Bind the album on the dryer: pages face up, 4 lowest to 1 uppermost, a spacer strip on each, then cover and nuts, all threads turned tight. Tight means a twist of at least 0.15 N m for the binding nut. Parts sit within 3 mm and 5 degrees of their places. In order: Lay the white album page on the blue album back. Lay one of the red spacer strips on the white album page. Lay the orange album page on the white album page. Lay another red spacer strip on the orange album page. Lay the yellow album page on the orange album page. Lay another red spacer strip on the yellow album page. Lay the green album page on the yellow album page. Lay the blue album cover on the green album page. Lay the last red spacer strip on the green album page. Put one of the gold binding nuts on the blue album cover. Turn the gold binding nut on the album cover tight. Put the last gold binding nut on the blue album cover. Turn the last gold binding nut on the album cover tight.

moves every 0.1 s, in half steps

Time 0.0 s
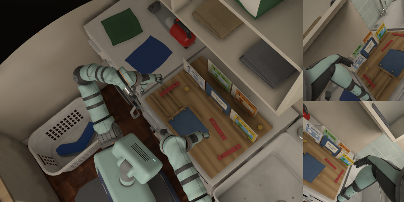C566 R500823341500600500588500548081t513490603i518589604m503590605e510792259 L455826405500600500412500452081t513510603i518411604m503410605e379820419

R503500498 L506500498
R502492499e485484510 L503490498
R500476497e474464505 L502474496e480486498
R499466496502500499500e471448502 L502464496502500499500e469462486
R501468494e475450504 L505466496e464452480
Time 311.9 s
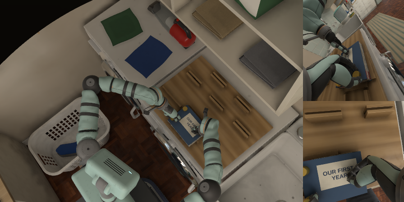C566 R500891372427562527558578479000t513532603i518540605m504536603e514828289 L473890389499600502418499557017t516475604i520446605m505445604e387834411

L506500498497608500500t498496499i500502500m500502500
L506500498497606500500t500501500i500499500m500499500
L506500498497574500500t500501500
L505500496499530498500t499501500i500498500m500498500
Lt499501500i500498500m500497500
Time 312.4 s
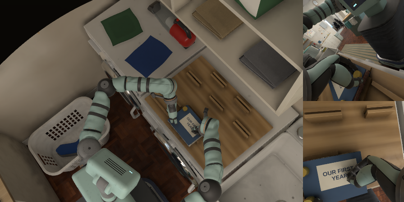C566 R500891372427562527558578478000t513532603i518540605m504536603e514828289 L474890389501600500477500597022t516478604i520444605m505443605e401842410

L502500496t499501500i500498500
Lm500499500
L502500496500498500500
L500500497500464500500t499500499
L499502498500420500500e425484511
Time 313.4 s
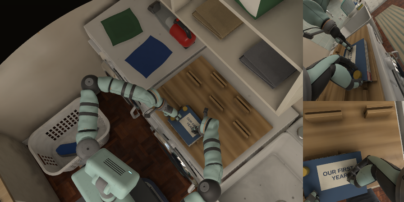C566 R500891372427562527558578478000t513532603i518540605m504536603e514828289 L474890389500600501403499525026t514480604i520441605m505441605e384831411

L501502494500402500500m501499500
L502500496499400498500
L503500498502396499500
L505500496502392499500e563482489
L503500498500390500500
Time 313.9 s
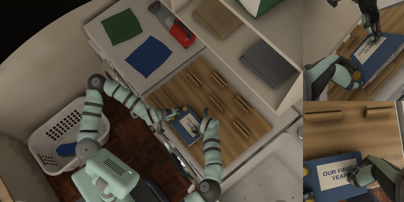C566 R500891372427562527558578478000t513532603i518540605m504536603e514828289 L474890389500600500424500435029t513481605i520440605m506440605e396826409

L503500498501390502500t500495500i500505500m500504500
L503500498502392503500
L500500497501432502500i500505500m500504500
L500500497501518502500t500496499i500501500m500501500
L499502498501582502500t501492498i499502499m500502499
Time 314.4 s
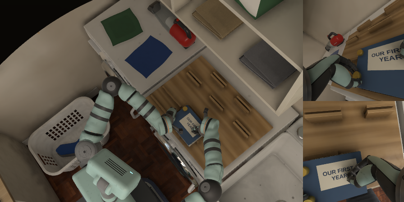C566 R500891372426562527558578479000t513532603i518540605m504536603e514828290 L474890389500600500473500404021t513478605i520445605m506443605e411820403

L499502498500604500500t501489497i499503499m500504498e385550547
L499502498500608500500t500489497i499504499
L500500497500610500500t499488496m499504498
L502500499500608500500i500505498m499505498
L500502500500604500500t498488496i500507498m500507498
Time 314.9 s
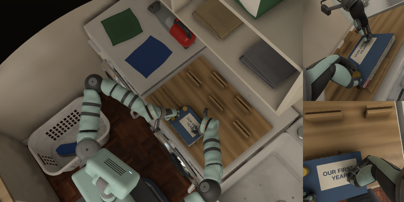C566 R500891372427562527558578479000t513532603i518540605m504536603e514828289 L473890389499600500405499470017t515475604i520445605m505444604e388829410

L503500500500600500500
L504500502499598498500t497489497
L504500502499598498500
L504500499499602498500
L504500499497608500500t497491498i499504499m500505499
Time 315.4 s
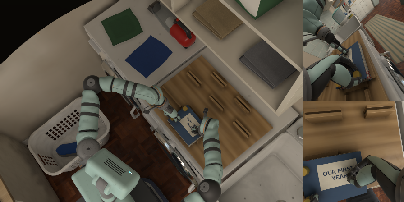C566 R500891372427562527558578479000t513532603i518540605m504536603e514828289 L473890389499600502420499560017t515475604i521446605m506445605e387835412

L504500499496610498500t499497499i500501499m500501499e560540499
L505500496496594498500t500501500i500499500m500499500
L503500495499518498500m500498500
L502500496500436500500t500501500i500499500m500498500
L498500497501400502500t499501499i500498500m500497500
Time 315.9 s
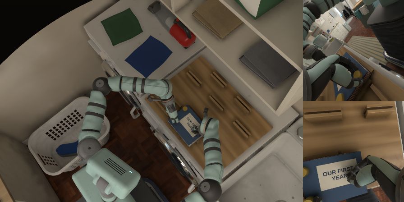C566 R500891372427562527558578478000t513532603i518540605m504536603e514828289 L474890389501600500446500584022t516478604i521444605m506443605e393839411

L499500498500394500500m500498500e429460500
L502500496500396500500i500498500
L503502495500400500500t500501500
L502502496500404500500t499502500
L501502494500402500500t498502500i499499500m500499500
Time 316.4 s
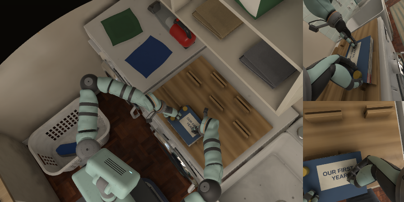C566 R500891372427562527558578478000t513532603i518540605m504536603e514828289 L473890389499600501400499503025t515479604i521441605m506441605e385828410

L503500495499398498500t498502501
L503500498502394499500m500499501
L503500498503392500500
L503500498501392502500t499500500i500499500
L503500498501390502500t499495500i500504500m500505500e581464470
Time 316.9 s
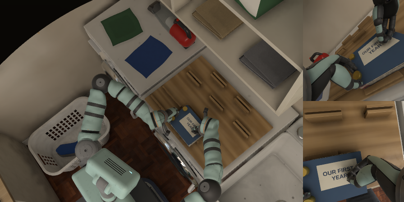C566 R500891372427562527558578478000t513532603i518540605m504536603e514828289 L474890389500600500443500418029t513481604i520441605m506440606e403823407

L503502498501392502500
L502500496503448500500
L502500496501534502500i500499500m500501499
L499502498500590503500t501494498i500500499m500503498
L497502500500606500500t501489497i499503499m500506498
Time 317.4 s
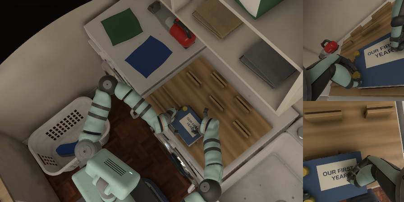C566 R500891372427562527558578478000t513532603i518540605m504536603e514828290 L474890389499600500452500412021t513477604i520444605m506444605e406822405

L500500497500608500500t501487496i499505499m500506498
L503500498500608500500t499487496i499505499m499507498
L503502498499608498500i500506499e406520513
L503502498499602498500
L502502499500598500500t497488497
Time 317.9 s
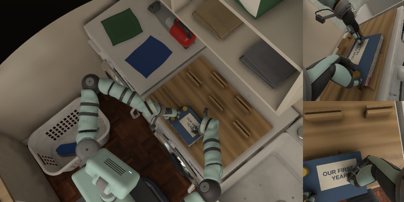C566 R500891372427562527558578478000t513532603i518540605m504536603e514828289 L473890389499600501400499493017t516475604i520446605m504445605e386829410

L503500500499598498500i499504499e477532506
L504500499497600500500
L503500495497604500500t496490497m501504499
L502500493497608500500t499493498i500504499m501502499
L502500493499608498500t502499500i500502500m500499500
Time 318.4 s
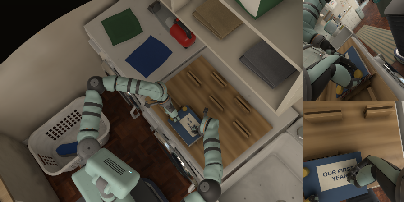C566 R500891372427562527558578478000t513532603i518540605m504536603e514828289 L474890390500600500437500578017t510475604i520443605m505447604e391838412

L501500494499596498500t505502500i500501500m499498500
L501502494500556500500t503502500i500499500m499497500
Rm499505502 L499502496t501502500i500499500m500497500
Lt500502500i500498500m500497500
Lt500502500
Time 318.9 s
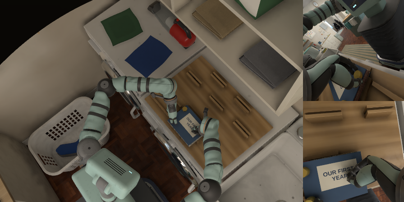C566 R500891373427562527558578479000t513532603i518540605m504536603e514828289 L474890389501600499477501597023t515479604i520442605m504443604e401842410

L502502499501492502500t500503500i500498500m500497500
L502502496500474500500t499503500i500498500m501497501
L502502496500450500500m501497501
L500502497501426502500
L499502498500410500500t499501500e428472506
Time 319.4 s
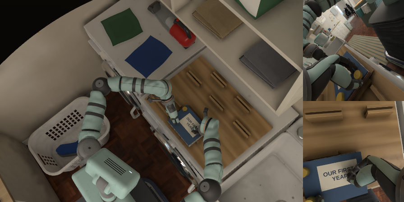C566 R500891373427562527558578479000t513532603i518540605m504536603e514828289 L474890389500600500444500583030t514482604i520439605m505440605e393840412

L499500496500404500500
L501500494500402500500
L501500494500404500500
Rm500504502 L501502494500404500500
L502502493500402500500
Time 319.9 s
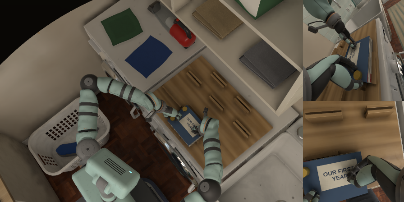C566 R500891373427562527558578479000t513532603i518540605m504536603e514828289 L473890389500600500400500506030t513482604i520439605m505439605e384829411

L503502495502402499500
L503500498502402499500
L503502498500404500500
L503502498501408502500
L503500498501420502500
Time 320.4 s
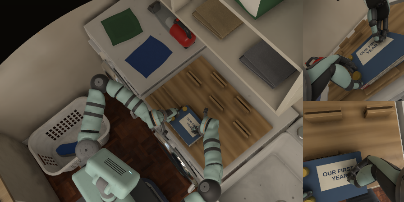C566 R500891372427562527558578478000t513532603i518540605m504536603e514828289 L474890389500600500433500425030t513482604i520439605m505439605e400826408

L500500497503448500500
L500502497501474502500t500497500i500504500m500504500
Lt500496500i500505500m500505500
Lt500496500i500505500m500505500
Lt499496500i500506500m500505500
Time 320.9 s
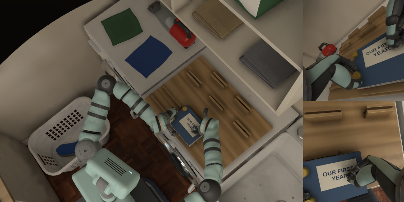C566 R500891372427562527558578478000t513532603i518540605m504536603e514828289 L474890389500600500454500411023t513479604i520444605m505444605e407823406

Lt499501500i500505500m500505500
Li500506500m500501500
Lt500497500i500502500m500502499
Lt501484496i499506498m500507497
Lt502476492i498511495m500512494
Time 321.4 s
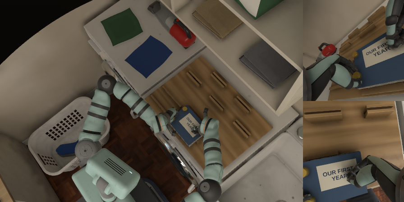C566 R500891372427562527558578478000t513532603i518540605m504536603e514828289 L474890389500600500454500411017t513477604i521449605m505446605e407823406

hold
L500500497t501478493i498511496m499513495
hold
Lt501477492
Lt502474490i497512495m500514493
Lt502472488i497514494m500516492
Lt502470487
hold
L500500497500504500500m498517492
L500500497500516500500
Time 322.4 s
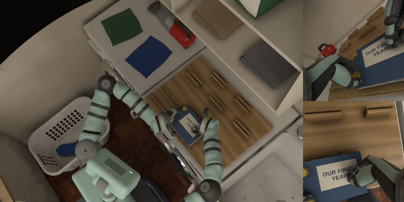C566 R500891372427562527558578478000t513532603i518540605m504536603e514828289 L474890389500600500452500413015t514476604i522451605m504447605e406823406

L500500497500526500500
Rm499505501 L499500498500530500500
L499500498500532500500
Rm499505502 L499500498500532500500
L499500498500532500500t498472487m503516492
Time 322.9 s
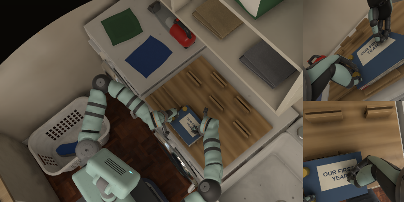C566 R500891373427562527558578479000t513532603i518540605m504536603e514828290 L474890388500600501429500430012t517474604i522451604m501448605e399827408

L499500498500532500500
L499500498500528500500
L499500498500522500500t494473488e455504507
L497500500500514500500
L497500500500510500500
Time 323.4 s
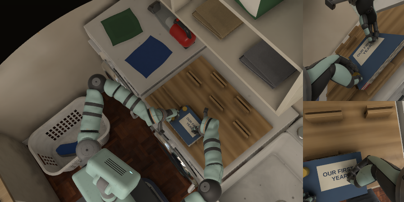C566 R500891372426562527558578479000t513532603i518540605m504536603e514828290 L474890388500600501416500446011t519473604i521452604m506447606e394828410

L498500501500510500500t492474488i496511496
L498500501500512500500
L497500500500514500500
L497502502500520500500
L497502502500526500500t491474488
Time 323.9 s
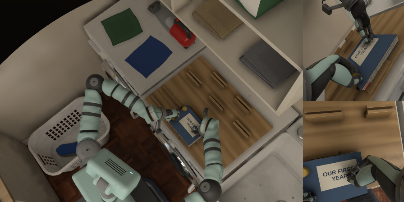C566 R500891372426562527558578479000t513532603i518540605m504536603e514828290 L474890388500600501409501459011t519473603i519452605m506447606e391829410

L497500502500522500500
L495500504500514500500t498475488i499512494m498516492
L495502507500510500500
L496502508500510500500t497479489i498511495m498519491
L495502507501510502500t495487494i498511496
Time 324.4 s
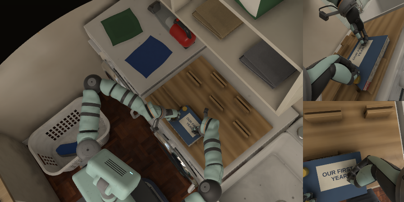C566 R500891372426562527558578479000t513532603i518540605m504536603e514828290 L475890388501600500404501472000t522458598i518454603m508449605e388829411

L495502507501508502500m498517492
hold
Lt494486493i497514494m497518492
hold
hold
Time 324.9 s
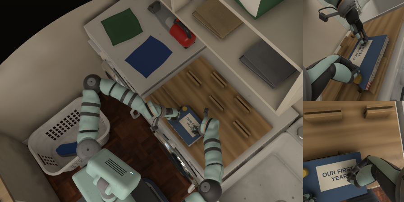C566 R500891372426562527558578478000t513532603i518540605m504536603e514828290 L475890388501600500403501475000t524457599i520453605m508451606e387829411

L498500497500500500500t493489494i497515494
L498502494t493489494i497516494
hold
Lt494488493i494517493m496515492
Lt497488494i492516493
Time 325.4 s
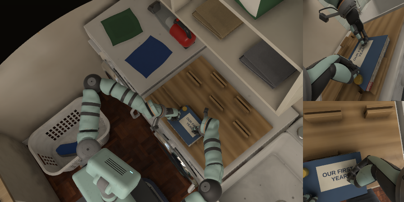C566 R500891372427562527558578478000t513532603i518540605m504536603e514828289 L475889388501600500403501475000t521456599i520452606m506453605e388829411

Lt495496498i495510496m498509495
Lt493513504i501497499m500496499
Lt493526505i502487500m500487500
Lt492529505i501487500m500486500
Rm500504501 Lt492532505m500489500
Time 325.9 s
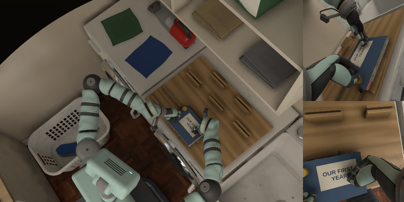C566 R500891372427562527558578479000t513532603i518540605m503537603e514828289 L475888388501600500403501475016t516469601i519440606m506441605e387829410

Lt493529504i501496500m500496500
Lt494525503i501500499
Rm500504502 Lt498509501
Lt502494500
Lt503489500
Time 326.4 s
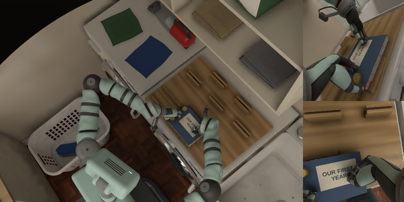C566 R500891372427562527558578478000t513532603i518540605m504537603e514828289 L474890388501600500403501475038t511489604i520439605m506438605e388829411

hold
hold
hold
hold
L497504500500484500500
L494506499501466502500
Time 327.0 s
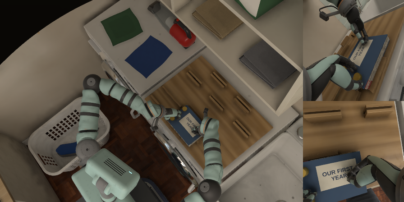C566 R500891372427562527558578478000t513532603i518540605m504536603e514828289 L474890389501600500405501470032t513483604i520439605m506438605e388829411

R499506498501498502500 L496504498501448502500
L500502497500434500500
L500502497500434500500
L500502497500442500500
Rt499503500 L503500498500462500500
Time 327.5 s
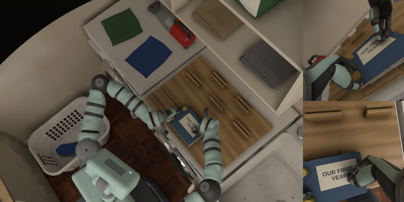C566 R500891372426562527558578478000t513532603i518540605m504537603e514828290 L473890389500600500434501425031t513483604i520439605m506438605e399827409

L502500496501484502500t500498500i500502500m500503500
L500500497t500496500i500504500m500505500
L500502497500500500500t500496500
Rt499503499 Lt500496500i500504500m500505500
Lt500496500i500504500m500505500
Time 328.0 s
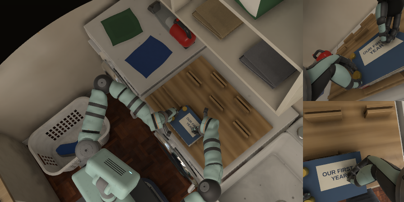C566 R500891372426562527558578478000t512532604i518541605m504537603e514828290 L473890389500600501439501420023t513479604i520443605m506444605e401826408

Lt500496500i500504500m500505500
Lt500501500i500504500m500499500
Lt500494498i499502499m500503498
Lt502482494i498507497m499509496
Lt502477492i498509497m499512495
Li499510497
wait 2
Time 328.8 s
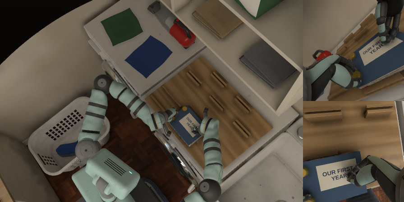C566 R500891372426562527558578478000t512533604i518541605m504537603e514828290 L473890389500600501439501421017t513476604i521447605m505446605e401826408

hold
L502500496500512500500
L502500496500526500500
L500500497500532500500
L500502497500532500500m500510496
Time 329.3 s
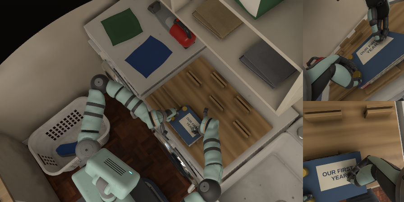C566 R500891372426562527558578478000t512533604i518541605m504537603e514828290 L473890389500600501425501433017t514476604i521446605m505447605e397828409

L502500496500530500500t500479493
L502500496500530500500i498510497
L503502498500532500500t500477491i498511496m500511495e454506506
Rt500502499 L502502496498532501500t500474489i497513495m500513494
L502500496498532501500t500471487i497514495m500514494
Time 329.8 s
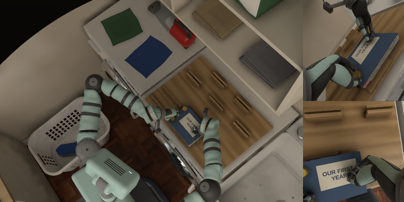C566 R500891372426562527558578478000t512532604i518541605m504537603e514828290 L473890389500600501409500458016t514476604i520447605m504447605e390829410

L502500496500530500500
L502500496500518500500
hold
R499508496501500502500
L503502498500500500500
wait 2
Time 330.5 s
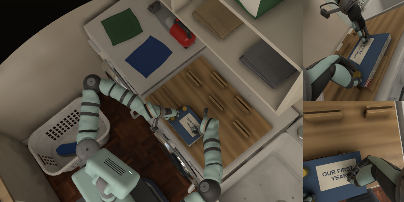C566 R500891372427562527558578478000t513532604i518541605m504536603e514828289 L473890389501600501405501468016t514476604i519446605m504447605e388830411

L500502497500516500500t499471487
L500502497498532501500
R498506497 L500502497498536501500
L502502496500536500500
L502502496500536500500t498471487
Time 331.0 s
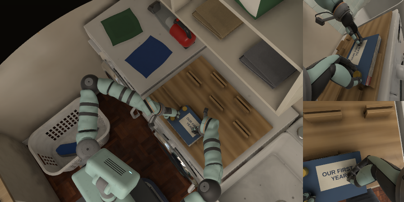C566 R500891372427562527558578478000t513532604i518541605m504536603e514828289 L473890389501600500400501493016t515476604i519446605m504447605e384830411

L502502496501538502500
L502502496501538502500
L500502497500536500500t495471487
L502502499500528500500
L502502499500518500500
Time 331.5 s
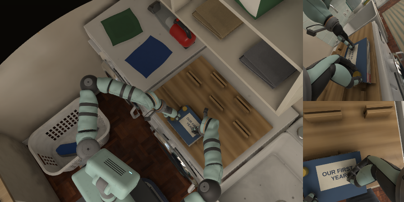C566 R500891372427562527558578478000t513532604i518541605m504536603e514828290 L473890389501600500403501525016t517475604i519447605m504447605e384832411

L502502499500514500500
L502502499501512502500t492472487i499513495m500514493
L502502499501512502500e490502500
L502502499500516500500
L502502499500524500500
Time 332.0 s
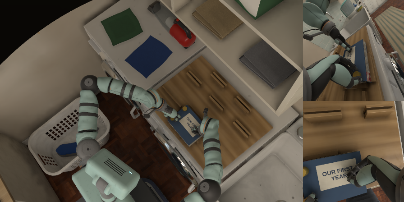C566 R500891372427562527558578478000t513532604i518541605m504536603e514828290 L473890389501600500407501536015t517475604i520448605m503447605e384832411

L502502499501532502500t490472487
R500502497500500500500 L500502497500490500500
hold
Rt499503499 Lt490473487i498512496m501515492
hold
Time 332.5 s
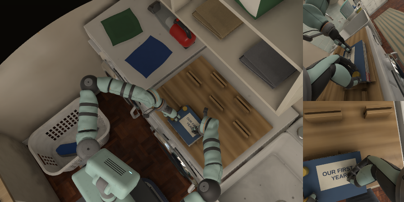C566 R500890372427563527559578478000t512532603i518541605m504537603e514828290 L473890388502600500407502537015t514474604i520448605m503446605e384832411

hold
R499504496 L504502502501514504500
L505502503502528506500
L503502500501532504500
L499502496500532503500t515477491i497516494m501514494
